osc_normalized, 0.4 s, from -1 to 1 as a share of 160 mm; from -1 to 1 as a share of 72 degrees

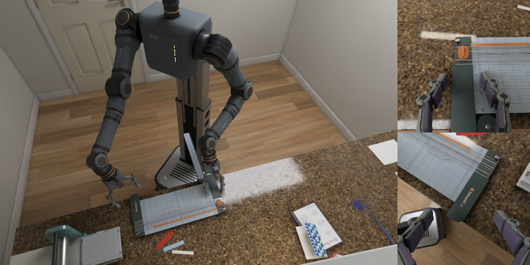R 596 72 61, 3 51 -86, 97 -23 -10, 106. L 365 388 30, 46 45 -76, 71 -70 1, 64. Camera 865 566 1101, -56 -30 -78, -48 88 1

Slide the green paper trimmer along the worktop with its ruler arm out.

[0.000, -0.003, 0.001, 0.000, 0.000, 0.000, -1.00, 0.001, -0.002, -0.001, 0.007, 0.003, 0.006, 0.61]
